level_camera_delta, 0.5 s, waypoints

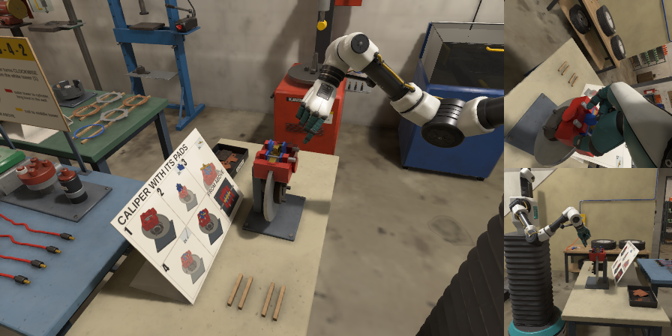R 143 424 714, -33 94 11, -32 0 -95, 34, tips 15 14 125, 15 81 126, 6 44 74, -10 40 66, -22 39 59. Base. Camera 1490, -2 60 80, 100 4 0

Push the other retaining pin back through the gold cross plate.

R521431459500500500506t500495500i500504500m500500500r500500500l500500500 B500500500
